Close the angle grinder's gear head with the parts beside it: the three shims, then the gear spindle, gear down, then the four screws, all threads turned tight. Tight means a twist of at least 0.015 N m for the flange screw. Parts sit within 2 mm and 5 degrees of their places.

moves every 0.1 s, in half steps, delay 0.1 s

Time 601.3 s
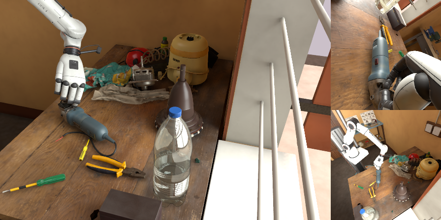C535 R412672507473596493522499402000t524555655i526577658m509561605r486557594l470555585e356536504

R499500496501578502500t501507497i501494496m500500495l501500496
R499500496500580500500m500500495r500500496l501501496
R497500495500576500500m500500495r500500496l501501496
R497498495501550502500t502506497m500500496r500500496l501501496
Ri501494497m500500496r500501496l500501497
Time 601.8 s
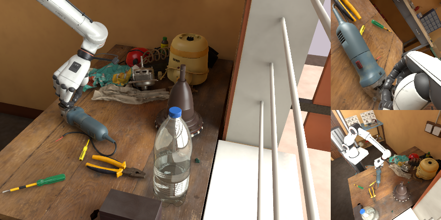C535 R411672507474596512457499410000t523555655i526577657m509562597r486557587l470557578e366543499

R500500500502502500500m500500496r500501496l500501497
Rm500500496r499501496l500501497
R499498498t502505498i501495498
R499498498500498500500t500502499i500498499m500500501r500500501l500500501
R500500498500492500500t500499500i500501500m500500503r501500503
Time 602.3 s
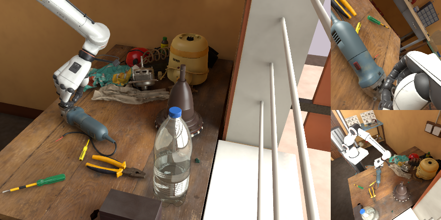C535 R411672507474596512457500410000t524555655i526577657m509562593r486558583l469558575e366543499

R500500500500468500500i500502500
R500498500500438500500t500497500i500502500r500500501
R498496501500424500500t500498500i500502500
R497498503500420500500t500499500i499502500m500500503r499499503l501499503
R499498504500420498500r499501505l501497504
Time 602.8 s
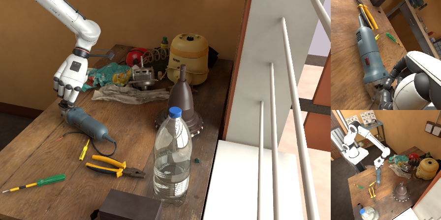C535 R412672507470595497510500400000t523553655i526580657m509562596r486557586l470557577e359538504

R500498502500424498500t501500500m500500503r499501505l501498504
R498498501500450498500m500500503r500500503l500499503
R496498501499482498500m500500503r500500503l500500503
R498498500i500499499m500500503r500500503
Rm500500503r500500502l500500502
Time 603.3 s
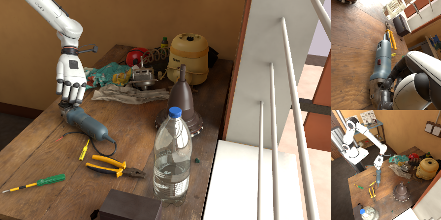C535 R412672507474596486545499411000t524553655i526581657m509561601r486558592l470555583e352533504

Rt500502500i500497500m500501505l500500502
Rt500505500i501495500r500499501
R499498498502506500500i501495500
R499498496500534500500t500504500i501495500
R499498494500562500500t500501499i500498498l501500499
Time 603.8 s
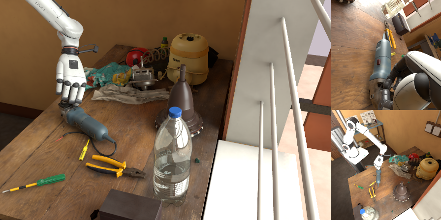C535 R412672507473596489535499406000t524556656i527577658m509562605r486557594l469555585e354534504

R499500496500576500500t501503497i500496497m500500497r500501497l501501497
R499500496500580500500t501505496i501494495m500499495r500500496l501501496
R499500496500580500500i501494497r500500496l501501496
R497498495502576500500t501507497m500500495r500500496l501501496
R499498496502548500500t502507497m500500495r500500496l501501497
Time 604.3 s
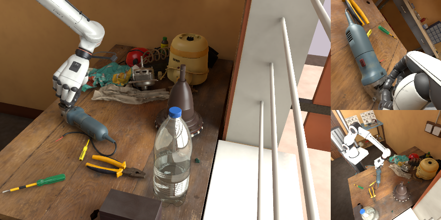C535 R412672507474596510464499407000t524555655i526577657m509561600r486557589l470556580e365542500

R499498498501518502500m500500496r500501496l500501497
Rm500500496r500501496l500501497
Rm500500496r500501496l500501497
Rt501505497i501495497
R500498498500498500500t500502499i500498499m500500501r500500501l500500501
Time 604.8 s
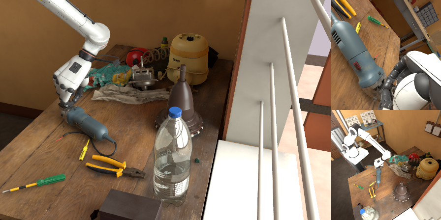C535 R411672507473596512456499410000t524555655i526577657m510562593r486558583l470558575e366543499

R500498498500492498500t500499500i500501500m500500503r500500503
R500498500500468498500r500500502
R500498500500440500500t501497500i500502500
R497498503500424500500t500498500i499503500m500500503r500499502l500499502
R497498503500420500500t500499500r500500503l501498504
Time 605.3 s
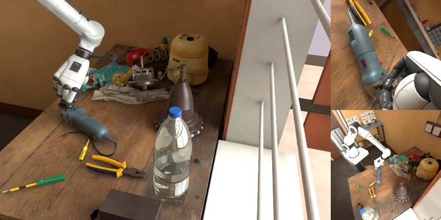C535 R412672507471596502495500400000t524553655i526579657m510561596r486558586l469558577e361539503

R498498501500420500500i500501500m500499505r500500503l501498505
R498498501500424498500m499499505r499500503l501498504
R498498501499452498500m499500503r499500503l500500503
R498498501499482498500m499501503r500500503l500500502
Rm500501503r500500503l500500502
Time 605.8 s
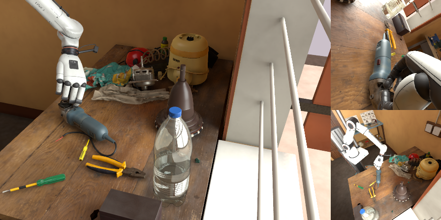C535 R412672507474596486546500411000t524553655i526581657m509561602r486557591l470556583e352533504

hold
Rm500501502r500500502
Rt500503500i500497500
R499498498500502500500t500505500i500494500
R499498496500506500500t500505500
R499498496500532500500t500500499i500498499
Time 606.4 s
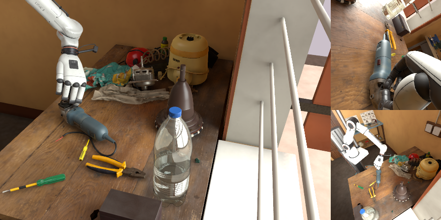C535 R412672507474596487543499410000t524556656i526577658m509562605r486557594l470555584e352533504

R499500496500562500500t501502498i501497497m500500499r500500499l500500499
R499500496500576500500t501505497i501495496m500500496r500500496l501501497
R499500494500580500500t501506497i501494497m500500495l501501496
R497500493502580500500m500500495r500500496l501501496
R497500495502576500500m500500495r500500496l501501496
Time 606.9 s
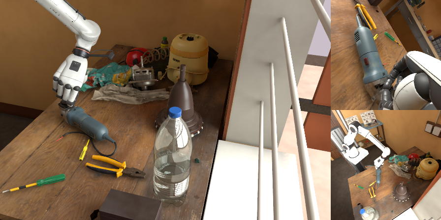C535 R411672507472596506477499403000t523555655i526577657m509562600r486557590l470556580e363541502

R499498498502550500500m500500496r500500496
Rm500500496r500501496l500501497
Rm500500496r500501496l500501497
Rm500500496r499501496l500501497
Ri501496498
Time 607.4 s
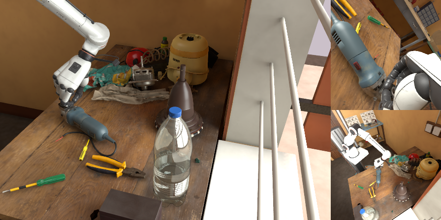C535 R412672507474596512456500410000t523556655i526577657m509562593r486558583l470558575e366543499

R499498498500498500500t501502499i501498499m500500501r500500501l500500501
R499498498500494500500t500499500i500501500m500500503r501500502
R500500498500468500500
R502498500500438500500t500497500i499503500m500500501r500500501
R497498503500424500500t500498500i499503500m500500502r500499502l500499502
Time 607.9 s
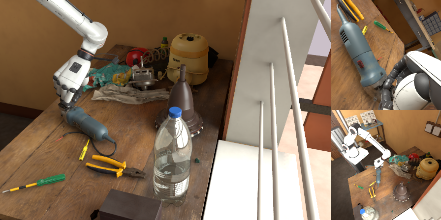C535 R412672507471596506480500402000t523554655i526578657m509562595r487558584l469558576e363541502

R498498501500422500500t501499500m500499504r499499503
R498498501498420500500m500500507r499501505l500500504
R498498501499422498500m499500507r499500506l500500504
R496498501500450498500m499501505r500500505l500500502
Rm500500503l500500502
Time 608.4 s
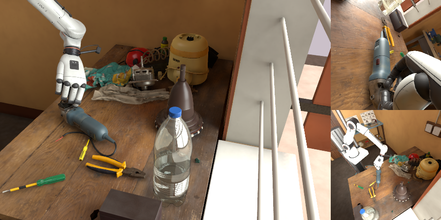C535 R412672507474596487544500410000t524553655i526581657m509561603r486557592l469557581e352533504

Rm500501502r500500502
R498498500500500500500l501500502
Rl501499501
Rm500500501l501499501
Rt500502500i500497500l501498502
R499498498500502500500t501505500i501494500
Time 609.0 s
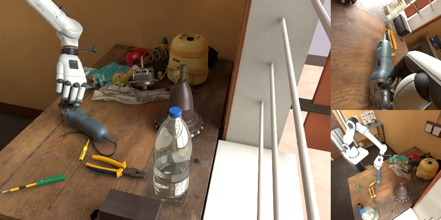C535 R412672507474596487545500411000t524554655i526581657m509561605r486557594l470556584e352532504

R499498496500508500500t500505500
R499498496500532498500t500504500i501495499
R499500496500560498500t500501498i500497498l500500499
R499500494500576500500t501503497i501495497m500500497r500500497l500501497
R499500494500578502500t501506496i501494496m500499495r500500496l501500496
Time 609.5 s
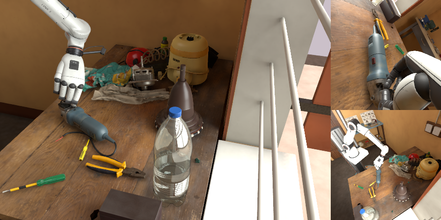C535 R412672507472596498507500400000t524555655i526577657m509561604r486557593l470555584e358537504

R499500496500580502500r500500496l501501496
R497500495502578500500t502508496i501494497m500500495r500500496l501501496
R497498497502550500500m500500495r500500496l501501496
R499498498i501494497m500500496r500501496
Rm500500496r500501496l500501497
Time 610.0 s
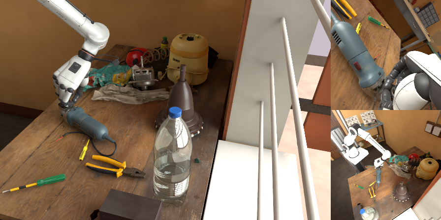C535 R411672507474596512456500410000t524555655i527576657m509561596r486557586l470557577e366543499

Rm500500496r500501496l500501497
Rt502506497i501495498
Rt500502499i500498499m500500501r500500501l500499501
R499498498500494500500t500499500i500501500m500500503r500499503
R500498500500468500500r500500502
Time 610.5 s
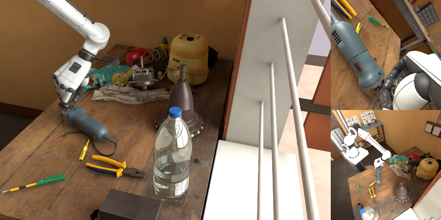C535 R412672507474596512458500409000t523555655i526577657m509561594r486557584l469557576e366543499

R500498500500438500500t500498500i500503500r500500501l501500501
R498498501500424500500t500498500i499503500m500500502r500500501l501500501
R497498503500420500500m500500503r500500503l500500502
R499498504500420500500t501500500m500500507r499501505l501498504
R498498501500424498500m499501507r499500506l501498504
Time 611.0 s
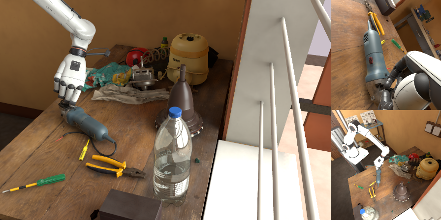C535 R412672507471595493524500403000t524553655i526581657m509561599r486557588l470556579e356536504

R496498501500450498500r500500503l501499504
R496498499499482498500m500501503r500500503
Ri500499499l500500502
Rr500500502
Rl500501502
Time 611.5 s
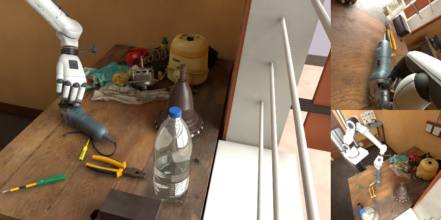C535 R412672507474596486546499411000t524553655i526581657m509562605r486557593l470555584e352532504

R498498500t500503500i500497500
R498498500500502500500t500505499i501495500
R499498498500508500500t500505500i501495500
R499498496500532500500t500500499i500499499
R499500494500560500500t500503498i500497498m499500499r500500498l500500498
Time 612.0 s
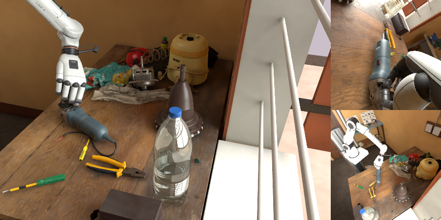C535 R411672507473596489535499406000t524556656i526578657m509562605r486557594l470556585e354534505

R499500496502576500500t501505497i501495497m500499495r500500496l501500496
R499500496502580500500t501506497i501495497r500500496
R499500494500580500500t501507497i501494497m500500495r500500496l501501496
R497500493500576500500m500500495r500500496l501501496
R497498495502550500500r500500496
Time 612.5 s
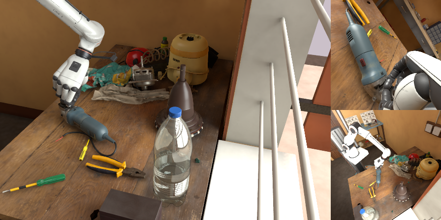C535 R411672507474596510464499407000t523556655i526577657m509561598r486557588l470557579e365542500

Rt503507496m500500496r500501496l500501497
Rm500500496r499501496l500501497
R500500498500500502500
Rm500501496r499501496l500501497
hold
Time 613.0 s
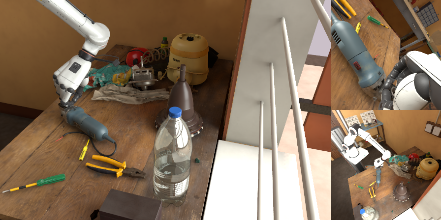C535 R411672507473596512456499410000t523556655i526577657m509562592r486558582l469558574e367543499

hold
Ri501495498m500502499r500502499l500501499
Rt503506497i501496498
Rt501502499i500498499m499500500r500501500
R499498498500494498500t500499500i500501500m500498501r500499500l500499501
R500498500502466499500t500498500
R500498502502438500500t500498500i500503500r500499500
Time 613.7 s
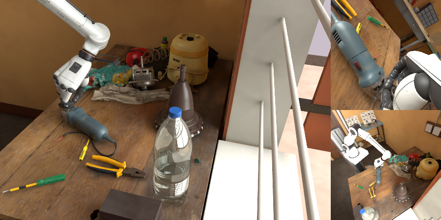C535 R412672507473596511461500408000t523555655i526577657m509562590r486559580l468559573e365542500

R497498503500426500500t500498500l501500500
R500498502498420500500m500500505r500499505l501498503
R500498502498418500500t501500500m500500509l501499505
R497498503500424498500m500500509r500499504l501499504
R495498503500452498500m500500507r500499507l502497505
